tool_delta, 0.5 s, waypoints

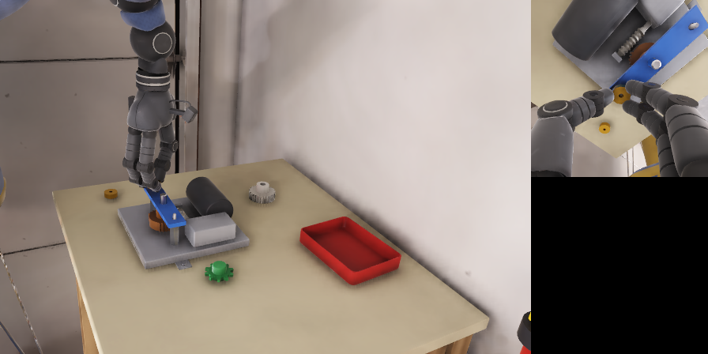R -184 428 867, -1 100 0, -35 0 -94, 13, tips 0 -19 176, 15 17 178, -15 15 178. Camera 1371, 3 43 90, 100 -8 0

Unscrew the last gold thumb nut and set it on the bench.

R500501501500500390487t500517493i500487495m500486495
